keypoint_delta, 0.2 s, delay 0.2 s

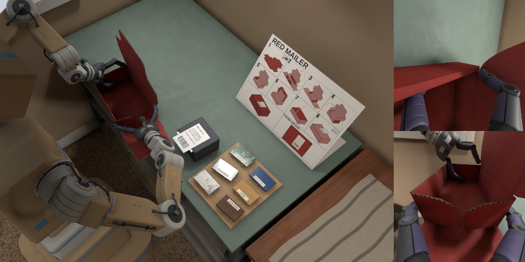R -248 1186 822, -53 24 81, 83 0 55, 126, tips 0 -83 141, 0 92 135. L -329 1166 1015, 54 65 53, 50 -76 43, 76, tips 0 47 146, 0 -46 146. Base. Camera 1985, 0 84 53, 100 0 0

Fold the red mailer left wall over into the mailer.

R500500500t500503502i500497502 L499499502503500500495505498t500500500i500499500 B500500500
